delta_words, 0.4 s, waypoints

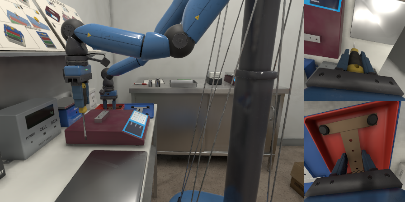R -266 342 1122, 0 100 0, -100 0 1, 44. L -236 157 610, 0 100 0, -7 0 -100, 32. Base. Camera 363, 0 25 97, 100 1 0

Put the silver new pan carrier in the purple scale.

R up 6 tipaway 0 open 14 L right 0 close 32 B500500500
